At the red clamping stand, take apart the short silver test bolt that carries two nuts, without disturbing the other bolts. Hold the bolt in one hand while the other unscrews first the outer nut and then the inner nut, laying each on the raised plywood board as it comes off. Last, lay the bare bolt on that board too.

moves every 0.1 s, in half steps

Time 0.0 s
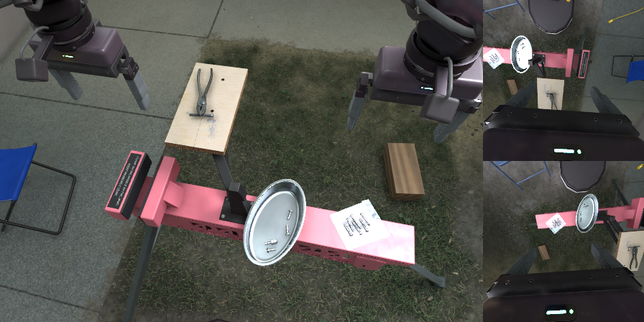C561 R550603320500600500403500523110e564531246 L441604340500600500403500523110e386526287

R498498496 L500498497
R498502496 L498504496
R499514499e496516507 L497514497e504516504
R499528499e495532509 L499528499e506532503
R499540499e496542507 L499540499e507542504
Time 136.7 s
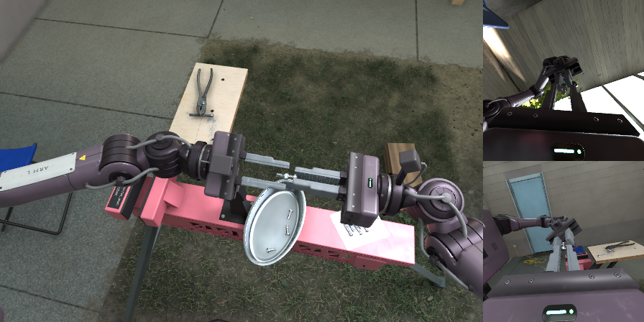C561 R515626313403500523523519596012e588591224 L513626314597500476520445581025e371626306

R497498497390500526500 L497500497610500474500
R499498499390502526500 L497500500610500474500
R498500496389500527500 L497498500610500472500e502478504
R498498496389500527500 L497496497610500472500
R497498497389500524500 L497498497611498473500
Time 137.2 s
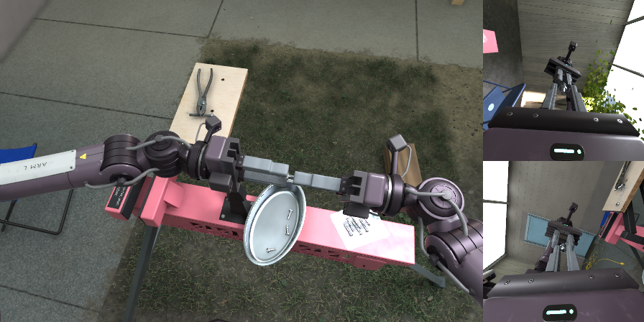C561 R515626313403500523506596527012e590599219 L513626314597500476498400491025e371619307

R497498497390500526500 L497500497611498473500e504472504
R497498497390500526500e503516497 L497500497611500473500
R499498499390500526500 L499498499611500473500
R497498497390500526500 L499498499610500474500
R498500496390500526500 L497500497610500474500
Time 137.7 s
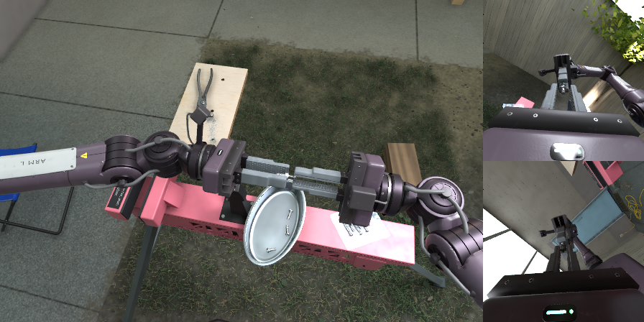C561 R515626313403500523483570430012e591603217 L513626314597500477479462410025e372612308

R498498496390500526500 L497498497611500473500
R497498497390500526500e500500506 L497498497610500472500e513476504
R497498497390500526500 L497498497611500473500
R497498497390500526500e500496508 L497498500611500473500
R497498497389500527500 L497498497610500474500
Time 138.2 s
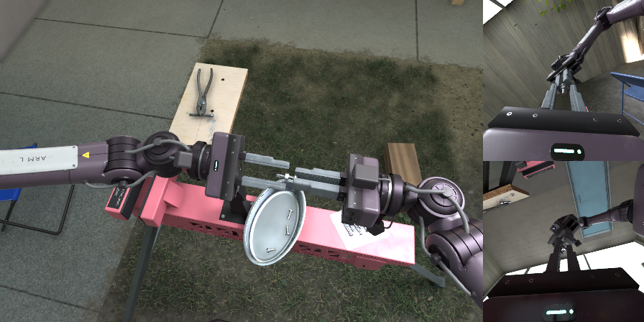C561 R515626313403500523478469407012e591605216 L513626314597500477482564425025e374605308

R497498497395500524500e500496508 L497500497604500475475
R497498497425500518500 L497498497575500482500
R497498497459500511500 L497498500542500490500
R497498497482500505500 L497498497518500495500
hold
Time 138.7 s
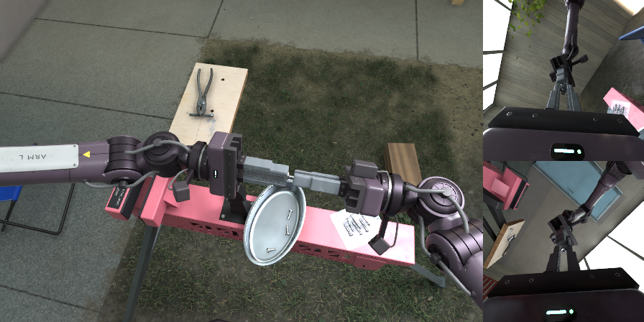C561 R515626313403500523484427434012e591605216 L513626314597500477492593465013e375601308

hold
hold
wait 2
R497498497548500487500 L501498499452500510500
R497498497596500478500 L504498498404500522500e502522504
R496498496611500473500 L501498499389500527500
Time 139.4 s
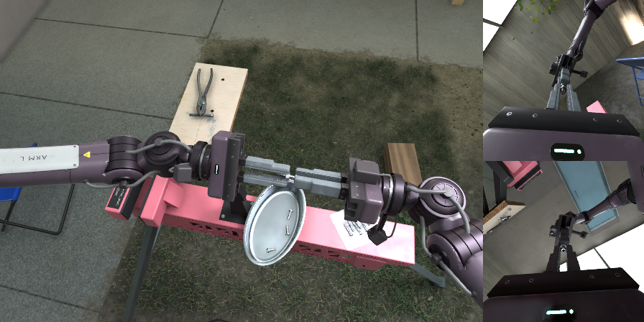C561 R516626313403500523478466409012e591604216 L513626314597500477482567427012e374604308

R493498496614500473500 L500498497386500527500
R493498496614498473500 L498498496388500526500e496530502
R493498496615498471500 L498498496388500526500
R494500497615500471500 L500500497385500526500e502528504
R494500497614500473500 L500500497385502526500
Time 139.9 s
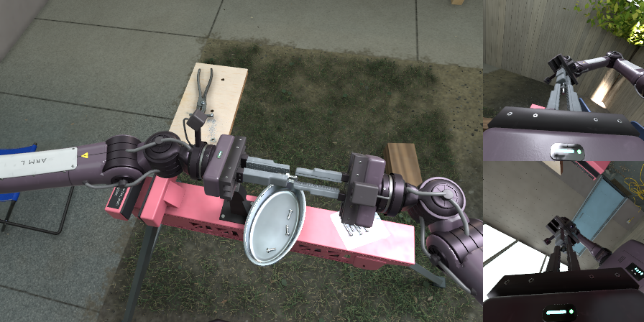C561 R516626313403500523483569429012e590598219 L513626314597500477479463410012e372611308

R494498497614500473500 L500498494386502527500
R494498497614500473500 L500498494386500527500e503526500
R494498497614500473500 L500496494388500526500
R493496499614500473500e487470531 L498496496388500526500
R493498499614500473500 L498498496386500527500
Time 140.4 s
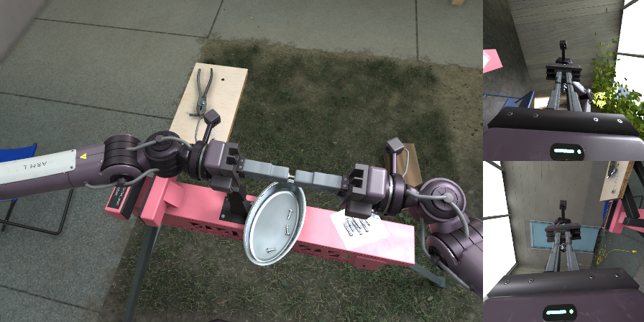C561 R516626313403501523507596528012e588591224 L513626314597500477498400491012e371618307

R494498500614500473500 L498498496385500526500e501526499
R494498497614500473500 L500498494385502526500
R494498497615500474500 L500498494388502526500
R494498497614500476500e483478536 L500498494388502526500e506524500
R494498497614500473500 L501498496386500527500
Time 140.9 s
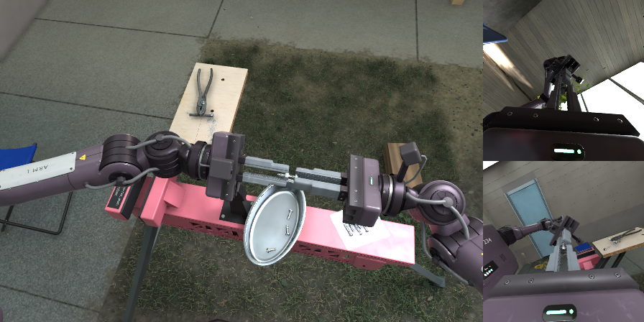C561 R516626313403500524523517596012e584583230 L513626314597500477520448583012e371625306

R494498497612500472500 L500498497386500527500
R494498497614498473500e492496520 L500498497386500527500
R494500497614498473500 L500500497386500527500e507524498
R494500497614500473500e497500509 L500498497386500527500
R494498497614500473500e501504501 L499498499386500527500
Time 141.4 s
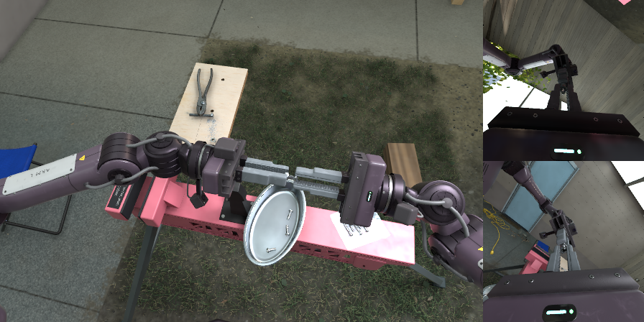C561 R516626313403499523514419558012e581580234 L513626314597500476520553582012e372632305

R494498497615500471500e499502504 L497496497388500526500
R494498497615500471500 L497498500386500527500
R494498497604500475500e497500509 L497498500395500524513
R496500496565500484500 L497498500434498514500
R496498496522498494500
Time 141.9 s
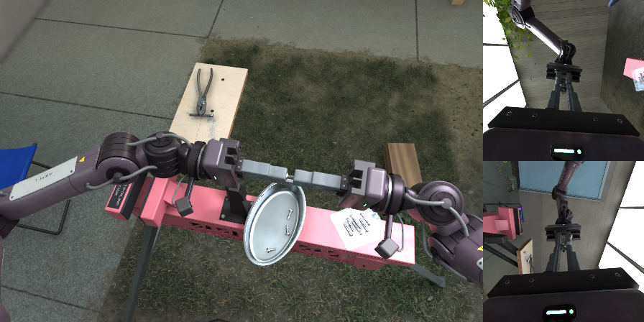C561 R515626313403499523495402478012e581580235 L512626314597500477504599515012e373639303

R496498496 L499498499497500500500
hold
hold
R497498497493500502500 L499498499508500497500
R498498496454500511500 L497498497548500487500
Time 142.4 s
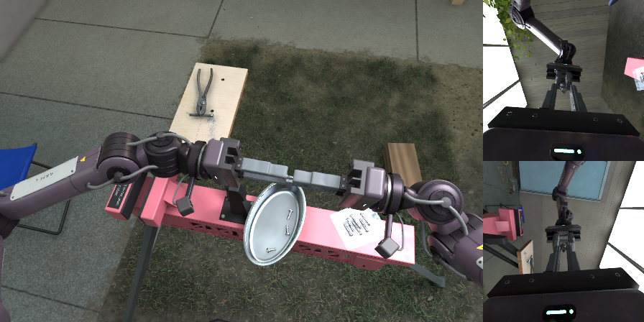C561 R515626313403500523497401485012e581580235 L513626314597499476506597522025e373639304

R500498497411502521500 L494498497589500479500e494474506
R499498499393502525500 L496500499607498475500
R497498497390500526500 L497498497611498473500
R497500497390500526500 L497498497611500473500e496470507
R497498497390500526500 L497498500610500474500
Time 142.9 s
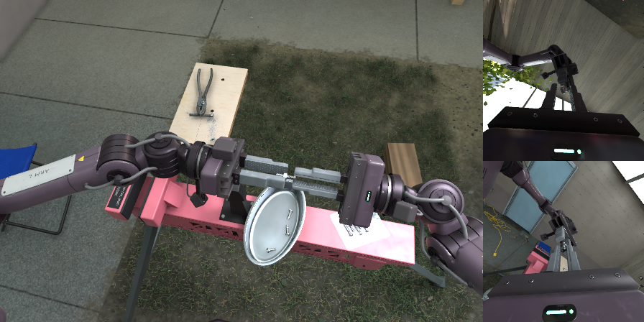C561 R515626313403500523518437576012e585586228 L512626314597500476523529593025e371632305

R497498497389500527500 L497500500611500473500
R498498496390500526500 L497500497611500473500
R500498497390500526500 L497498497610498474500e499476504
R497498497390500526500 L497498497610498474500
R497498497390500526500 L497498497611500473500e503474506
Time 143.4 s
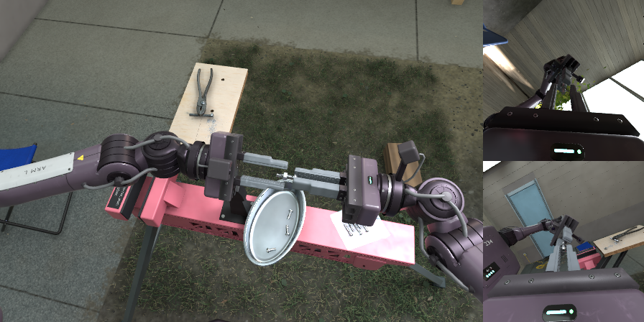C561 R515626313403500523521540589012e589594222 L512626314597500477516429568025e370625306

R497498497390500526500 L499498499611500473500
R497498497390500526500 L499498499610500474500
R497498497389500524500 L497500497610500474500e502474504
R499498499390500526500 L497500497610500472500
R500498497390502526500 L497498497610500472500
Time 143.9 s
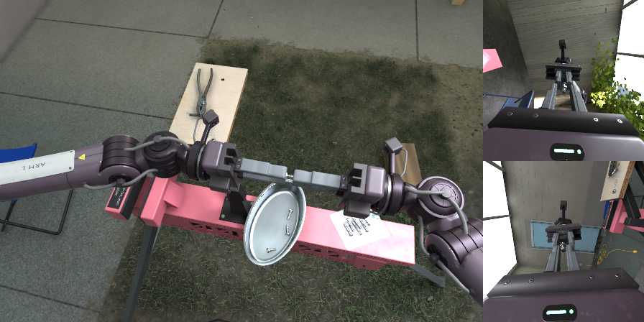C561 R515626313403500523501600507012e591601218 L512626314597500477492405471025e370618307

R498498496390500526500 L497498497611500473500e504474504
R497498497390500526500 L497498497611500473500
R497500497389500524500 L499498499611500473500
R497500497390500526500 L499498499610500474500e509476505
R497498497390500526500 L496498499610500474500
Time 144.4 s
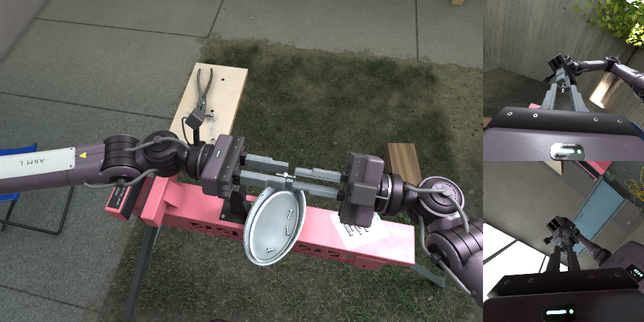C561 R515626313403500523480553417012e591604216 L512626314597500476477483404025e371612307

R497498497389500527500 L497498497611500473500e509474503
R497498497389500527500e499496510 L497500497611500473500
R497498497390500526500 L499498499610500472500
R497496497390500526500e499492507 L497498500610500472500
R498498496395500524500 L497500497604500475475
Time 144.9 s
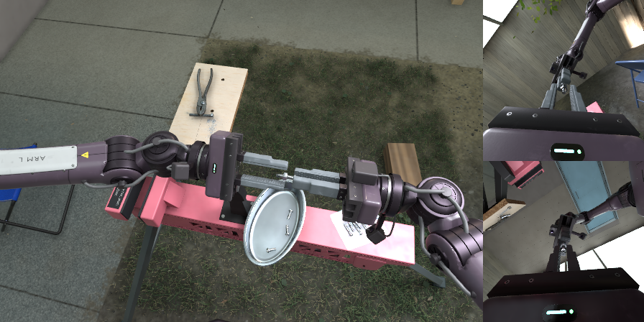C561 R515626313403500523480449416012e591605216 L512626314597500477486579440025e373605308

R498498496425500518500 L497498497575500482500e511478503
R497498497459500511500 L497498497542500490500
R497498497482500505500 L499498499518500495500
hold
hold
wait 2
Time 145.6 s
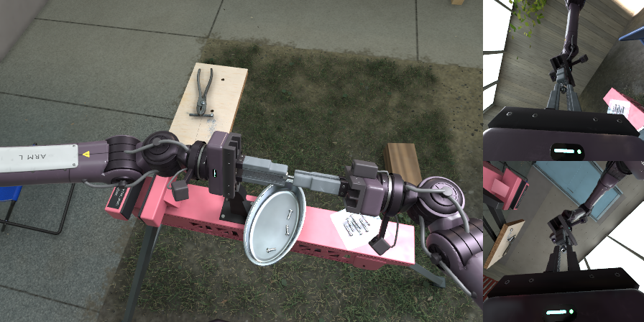C561 R515626313403500523484426434012e591605215 L512626314597500476492593465012e375602308

hold
R497500497549500489500 L500498497454500511500
R497500497597500476500 L503498497404500522500
R496498496611500473500 L501496496389500527500e496528502
R494498497612500472500 L500496497388500526500
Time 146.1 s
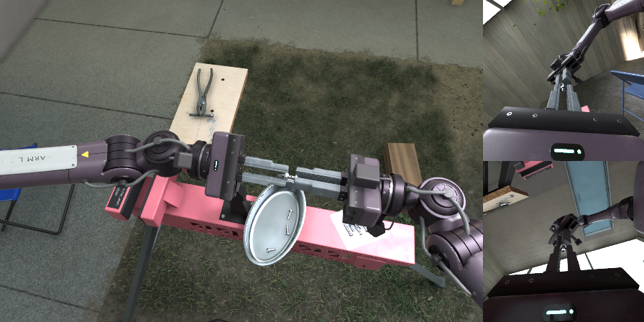C561 R516626313403499523477487404012e591604216 L513626314597501477479548415012e373606308

R494498497612500472500 L500496497388500526500e500526503
R494500497614500473500 L498498496388500526500
R494500497615500471500 L498498496386500527500
R494500497614500470500 L500498497386500527500e500528503
R494498497612500472500 L501496496388500526500
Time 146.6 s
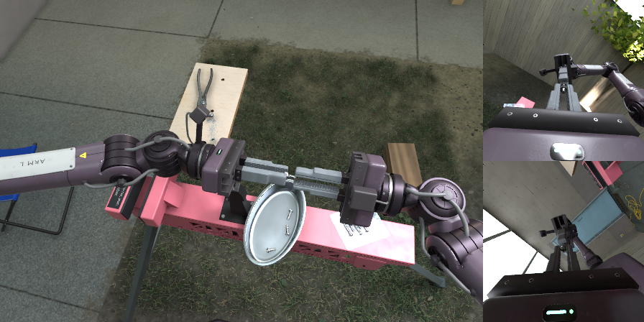C561 R516626313403500523487583446012e590598219 L512626314597501477481443420012e371613307

R494498497614500473500 L501496496388500526500
R494498497614500473500 L500496494388500526500e503526500
R494500497612500472500 L498498496388500526500
R494498497614500473500 L498498496388500526500e503522500
R494498497614500473500e484470534 L500498497385500526500
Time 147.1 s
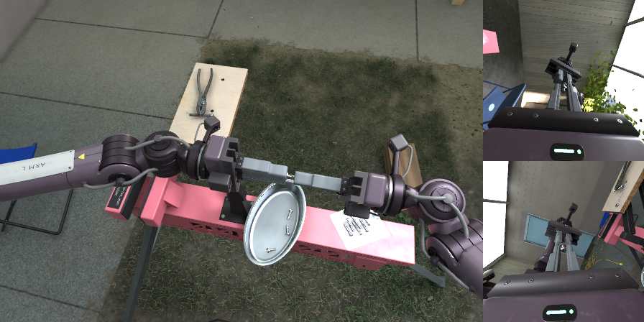C561 R516626313403500523511587548012e588591224 L512626314597500477504401513012e371620307

R494498497614500473500 L500498497385500526500
R494498497614498473500 L500498497388500526500
R494498497615498471500 L500498497388500526500e508526500
R494498497614500473500 L500498497388500526500
R494498497614500473500 L500498497388500526500
